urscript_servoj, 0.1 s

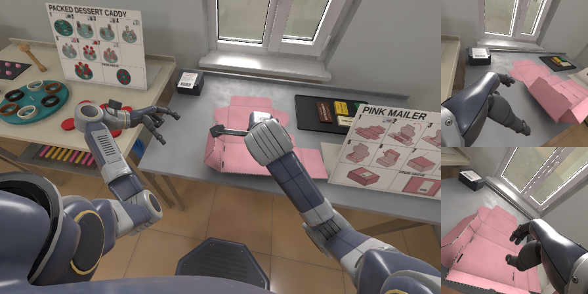R joints 3 31 -49 115 -11 -103 44, 455 -22 967, 17 0 -98, 98 -1 17, 31, tips 15 24 125, 24 70 126, 6 70 125, -10 40 66, -21 39 60. L joints 22 26 21 84 52 -104 -14, 482 267 911, -7 -76 -65, -100 10 0, 96, tips 15 12 123, 24 -106 124, 6 -106 125, -10 -41 66, -21 -39 59. Torso joints 580. Base. Head 10 57. Camera 103 14 1429, 54 10 -84, 18 -98 0
servoj([0.0507, 0.5479, -0.8577, 2.0116, -0.1891, -1.8002, 0.7666]) # right
rq_move(173) # right
set_thumb([0.015, 0.024, 0.125]) # right
set_index([0.024, 0.070, 0.126]) # right
set_middle([0.006, 0.070, 0.125]) # right
set_ring([-0.010, 0.040, 0.066]) # right
set_little([-0.021, 0.039, 0.060]) # right
servoj([0.3902, 0.4461, 0.3668, 1.4746, 0.9083, -1.8108, -0.2386]) # left
rq_move(0) # left
set_thumb([0.015, 0.012, 0.123]) # left
set_index([0.024, -0.106, 0.124]) # left
set_middle([0.006, -0.106, 0.125]) # left
set_ring([-0.010, -0.041, 0.066]) # left
set_little([-0.021, -0.039, 0.059]) # left
set_torso([0.580])
set_base([0.000, 0.000, 0.0000])
set_head([0.1821, 0.9862])

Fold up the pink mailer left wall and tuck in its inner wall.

servoj([0.0521, 0.5471, -0.8574, 2.0110, -0.1882, -1.7983, 0.7656]) # right
set_index([0.024, 0.070, 0.125]) # right
set_little([-0.021, 0.039, 0.059]) # right
servoj([0.3895, 0.4463, 0.3662, 1.4738, 0.9076, -1.8096, -0.2385]) # left
rq_move(1) # left
set_ring([-0.010, -0.041, 0.065]) # left
set_base([0.001, 0.001, -0.0160])
